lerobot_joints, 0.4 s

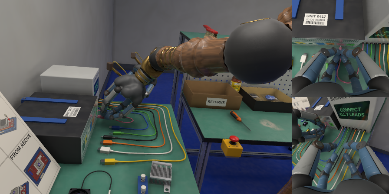R joints 98 43 -90 101 85 -57 109, 672 -433 60, 63 54 -56, -18 -59 -78, 36, tips 0 -28 179, 28 0 179, 0 27 179, -27 0 179. L joints -8 74 -101 74 -144 73 48, 761 -263 58, 64 -4 -77, 50 -74 45, 7, tips 0 13 178, 12 0 178, 0 -14 178, -13 -1 178. Torso joints 343. Camera 745 492 454, -15 -91 -39, -99 13 8
{"right_j1.pos": 97.9, "right_j2.pos": 43.2, "right_j3.pos": -89.9, "right_j4.pos": 100.7, "right_j5.pos": 84.5, "right_j6.pos": -57.3, "right_j7.pos": 109.4, "right_grip.pos": 18, "right_thumb_x.pos": 0.0, "right_thumb_y.pos": -27.9, "right_thumb_z.pos": 179.1, "right_index_x.pos": 27.5, "right_index_y.pos": 0.0, "right_index_z.pos": 179.0, "right_middle_x.pos": 0.0, "right_middle_y.pos": 27.5, "right_middle_z.pos": 179.0, "right_ring_x.pos": -27.5, "right_ring_y.pos": 0.0, "right_ring_z.pos": 178.9, "left_j1.pos": -7.7, "left_j2.pos": 74.2, "left_j3.pos": -100.9, "left_j4.pos": 73.6, "left_j5.pos": -144.1, "left_j6.pos": 72.9, "left_j7.pos": 47.9, "left_grip.pos": 3, "left_thumb_x.pos": 0.0, "left_thumb_y.pos": 12.7, "left_thumb_z.pos": 178.0, "left_index_x.pos": 11.6, "left_index_y.pos": 0.1, "left_index_z.pos": 177.8, "left_middle_x.pos": -0.1, "left_middle_y.pos": -13.7, "left_middle_z.pos": 178.4, "left_ring_x.pos": -13.5, "left_ring_y.pos": -0.8, "left_ring_z.pos": 178.2, "t1.pos": 342.5}

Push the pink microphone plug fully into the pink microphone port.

{"right_j1.pos": 97.8, "right_j2.pos": 43.3, "right_j3.pos": -89.8, "right_j4.pos": 100.5, "right_j5.pos": 84.6, "right_j6.pos": -57.3, "right_j7.pos": 109.4, "right_grip.pos": 18, "right_thumb_x.pos": 0.0, "right_thumb_y.pos": -27.8, "right_thumb_z.pos": 179.1, "right_index_x.pos": 27.9, "right_index_y.pos": 0.0, "right_index_z.pos": 179.1, "right_middle_x.pos": 0.0, "right_middle_y.pos": 27.9, "right_middle_z.pos": 179.1, "right_ring_x.pos": -27.8, "right_ring_y.pos": 0.0, "right_ring_z.pos": 179.1, "left_j1.pos": -8.0, "left_j2.pos": 74.3, "left_j3.pos": -100.7, "left_j4.pos": 72.0, "left_j5.pos": -143.9, "left_j6.pos": 71.9, "left_j7.pos": 47.1, "left_grip.pos": 0, "left_thumb_x.pos": 0.0, "left_thumb_y.pos": 11.8, "left_thumb_z.pos": 176.8, "left_index_x.pos": 8.6, "left_index_y.pos": 0.3, "left_index_z.pos": 176.2, "left_middle_x.pos": 0.0, "left_middle_y.pos": -9.8, "left_middle_z.pos": 176.4, "left_ring_x.pos": -10.1, "left_ring_y.pos": -0.3, "left_ring_z.pos": 176.2, "t1.pos": 342.5}
